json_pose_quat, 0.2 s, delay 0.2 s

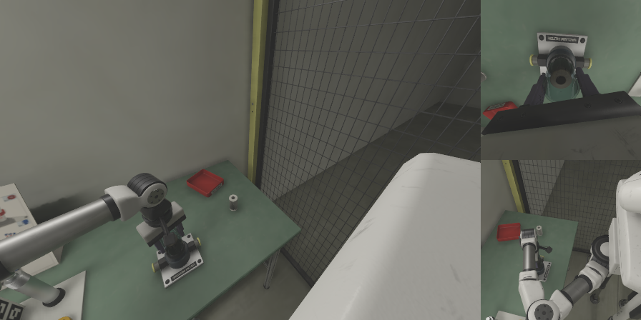R 577 -48 901, 0 0 -100, -22 98 0, 56. Base. Camera 239 -54 1394, 64 -50 -58, -62 -79 0
{"arm": {"position": [0.577, -0.048, 0.901], "rotation": [0.002, -0.109, 0.994, -0.001], "gripper": 0.056}, "base": [0.000, 0.000, 0.000]}

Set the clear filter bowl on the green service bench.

{"arm": {"position": [0.577, -0.048, 0.904], "rotation": [0.000, -0.509, 0.861, 0.004], "gripper": 0.046}}
